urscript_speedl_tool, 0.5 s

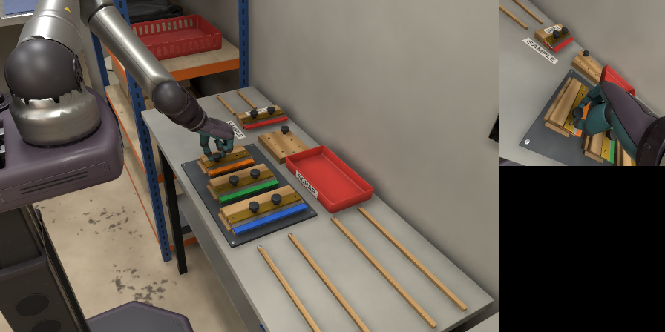R -84 648 892, 0 100 0, 89 0 45, 11, tips 14 27 125, 16 62 126, 7 45 70, -10 41 62, -21 41 56. Base. Camera 1552, 0 61 79, 100 0 0

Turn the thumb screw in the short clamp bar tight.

speedl(in_tool([0.000, 0.000, 0.000, 0.00, 0.00, 0.00]), a=5)
rq_move(217)
set_thumb([-0.030, -0.014, 0.004])
set_index([0.023, 0.013, 0.004])
set_middle([0.000, 0.000, 0.000])
set_ring([0.000, 0.000, 0.000])
set_little([0.000, 0.000, 0.000])
set_base([0.000, 0.000, 0.000])
